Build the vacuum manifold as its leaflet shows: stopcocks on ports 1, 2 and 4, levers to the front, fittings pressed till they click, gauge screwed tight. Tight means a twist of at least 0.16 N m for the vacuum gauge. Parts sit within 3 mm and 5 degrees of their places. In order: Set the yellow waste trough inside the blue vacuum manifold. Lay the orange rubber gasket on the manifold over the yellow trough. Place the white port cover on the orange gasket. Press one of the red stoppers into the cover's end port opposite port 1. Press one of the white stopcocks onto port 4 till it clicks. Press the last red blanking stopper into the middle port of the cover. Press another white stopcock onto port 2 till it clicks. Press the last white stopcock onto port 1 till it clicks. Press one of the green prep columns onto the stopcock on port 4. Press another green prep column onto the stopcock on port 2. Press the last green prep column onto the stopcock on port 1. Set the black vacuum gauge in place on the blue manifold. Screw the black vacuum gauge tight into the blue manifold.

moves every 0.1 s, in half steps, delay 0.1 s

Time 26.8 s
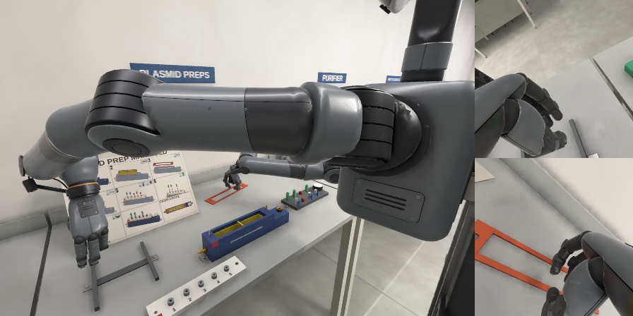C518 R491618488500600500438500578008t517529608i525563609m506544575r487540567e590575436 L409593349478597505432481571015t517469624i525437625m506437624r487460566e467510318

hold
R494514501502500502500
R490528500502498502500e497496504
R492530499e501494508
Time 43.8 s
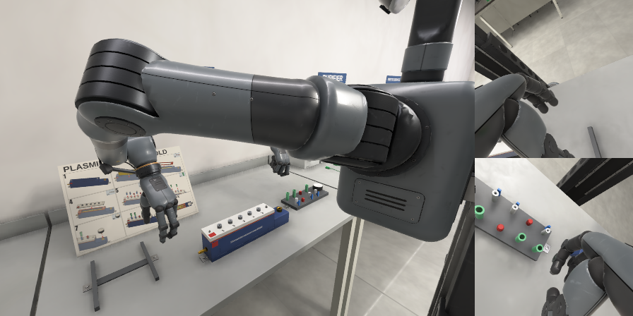C518 R541592473469591528538539416008t517529608i525564609m506544575r487540566e629532469 L439589365480598505417480553072t517498624i528409625m506409625r487459567e469503312

L397512435519454523500
L402514438521454523500
L410514443521456521500e507504467
L431510459518466517500
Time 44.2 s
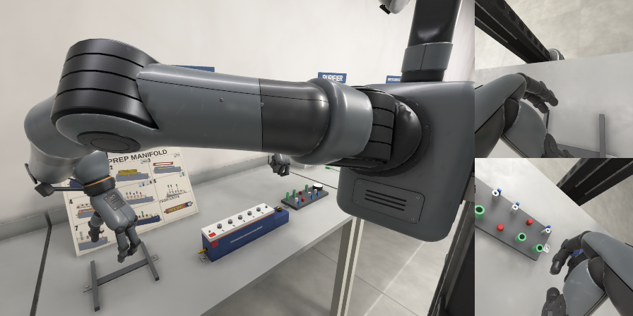C518 R541592473469591528538539416008t517529608i525564609m506544575r487540566e629532469 L416592352463592509409462518072t517498624i528409625m506409625r487459567e470505303

L455506475512478512500
L479504489507490507500
L494500499
L502500502500500500500
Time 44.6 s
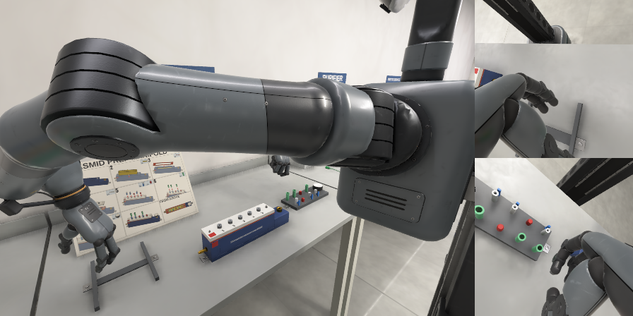C518 R541592473470591528538539416008t517529608i525564609m506544575r487540566e629532469 L410593348457589511410456506072t517498624i528409625m506409625r487459567e471506300

hold
L500500500 B500500499
B495500490
B488500473
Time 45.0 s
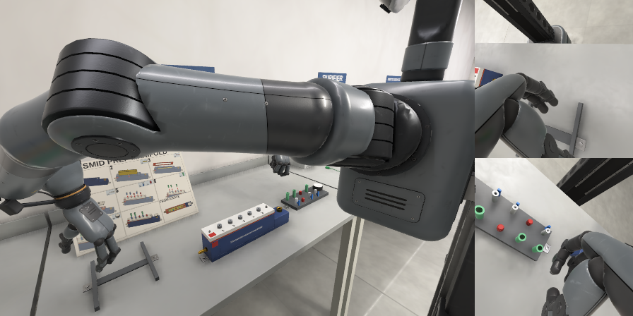C518 R542592473470591528538539416008t517529608i525564609m506544575r487540566e631532469 L410593350457590511410456507072t517498624i528409625m506409625r487459567e471506301

R506498499 L504496501 B480501454
L508494501 B474501442
R510498500 L508494503 B471502437
L504496501 B471502439
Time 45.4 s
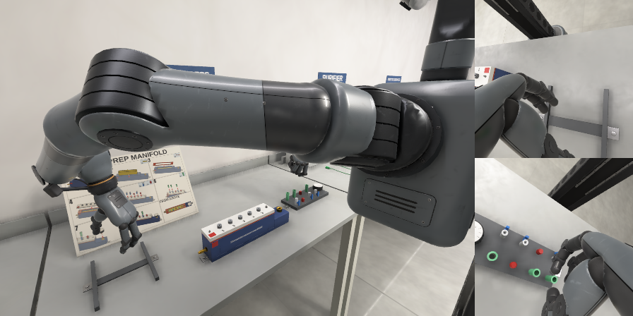C518 R570592472475591533524539411008t517529608i525564609m506544575r487540566e657532453 L420593371459590517413456521072t517498624i528409625m506409625r487459567e472506313

B476501449
B482501465
L494504497 B491500483
R493502503 L494504499
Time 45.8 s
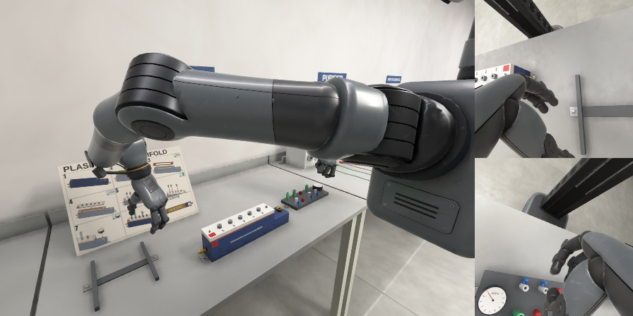C518 R591592467478591536513539409008t517529608i525564609m506544575r487540566e675531439 L430592385461590522416456531072t517498624i528409625m506409625r487459567e475506322

R493502503 L494504499
hold
hold
hold
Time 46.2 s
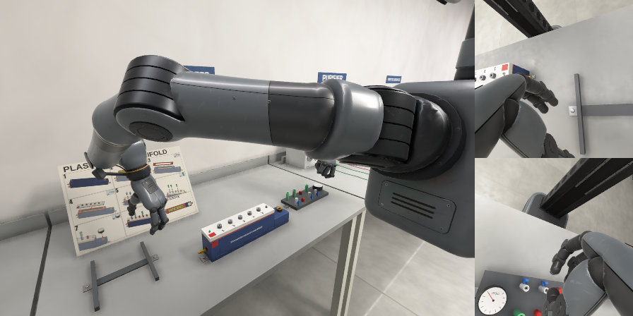C518 R589592468479591535514539409008t517529608i525564609m506544575r487540566e673532440 L429593384462590522415456531072t517498624i528409625m506409625r487459567e475506321

hold
hold
hold
Ri500501501
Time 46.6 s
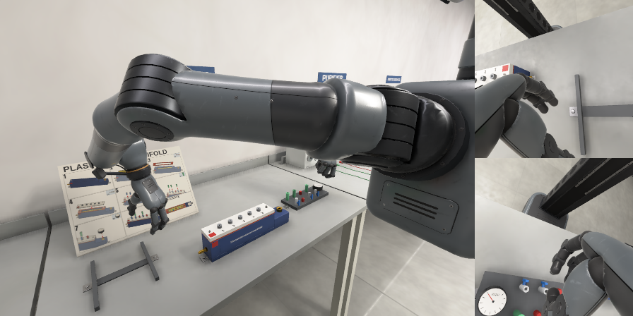C518 R590592468478591535514539409008t517529608i525564609m506544575r487540566e674532440 L429593384461590522416456531072t517498624i528409625m506409625r487459567e475506321

Rt500496505i500506508m500500507
Rt499483514i502521516m500506525
Rt500469515i503534514m500530544
Rt500464508i503531506m500553541
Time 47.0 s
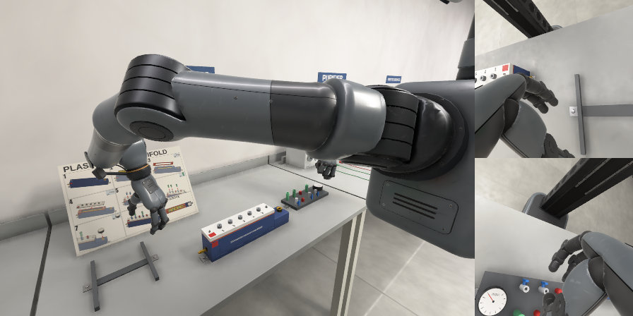C518 R590592468478591536514539409038t516513621i527585625m506549601r487540566e674532440 L429593384461590522416456531072t517498624i528409625m506409625r487459567e475506321

Ri502521499m500552524
Rm500537506
Rt500495499m500518500 L500500498
hold
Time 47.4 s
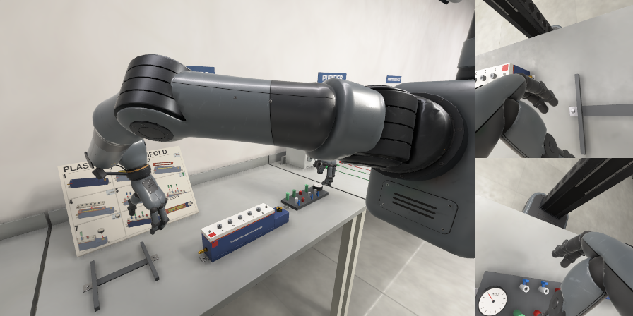C518 R590592468479591536514539409096t517488622i529605624m506604625r487540566e674532440 L429593384461590522416456531072t517498624i528409625m506409625r487459567e475506321

Ri500501500
R498500500
R498498500498502500500t500504501i499492501m500496499
R496492501495512503500t500509502i499488502m500490500
